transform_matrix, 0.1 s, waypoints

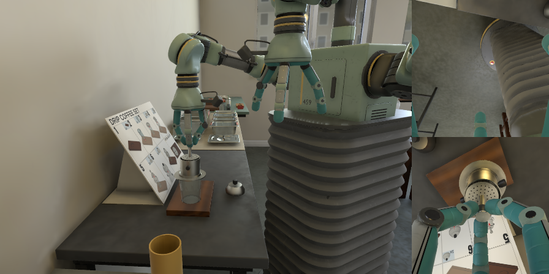R 512 -71 198, -1 0 -100, 100 6 -1, 12, tips 0 -11 146, 13 8 146, -13 8 146. L 385 158 305, 0 0 -100, 18 -98 0, 142, tips 0 82 147, 71 -41 147, -71 -41 147. Base. Camera 765 571 386, -41 -88 -25, -90 43 -2
right matrix: -0.057 0.998 -0.008 0.512 0.998 0.057 -0.002 -0.071 -0.002 -0.008 -1.000 0.198; gripper: 0.012; thumb: 0.000 -0.011 0.146; index: 0.013 0.008 0.146; middle: -0.013 0.008 0.146
left matrix: 0.983 0.182 -0.001 0.385 0.182 -0.983 -0.001 0.158 -0.001 0.001 -1.000 0.305; gripper: 0.142; thumb: 0.000 0.082 0.147; index: 0.071 -0.041 0.147; middle: -0.071 -0.041 0.147
base: 0.000 0.000 0.000

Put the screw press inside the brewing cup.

right matrix: -0.051 0.999 0.005 0.512 0.999 0.051 -0.003 -0.071 -0.003 0.004 -1.000 0.186; gripper: 0.000; thumb: 0.000 0.000 0.140; index: -0.003 -0.002 0.136; middle: 0.003 0.000 0.137
left matrix: 0.985 0.174 -0.003 0.385 0.174 -0.985 0.002 0.158 -0.002 -0.002 -1.000 0.305
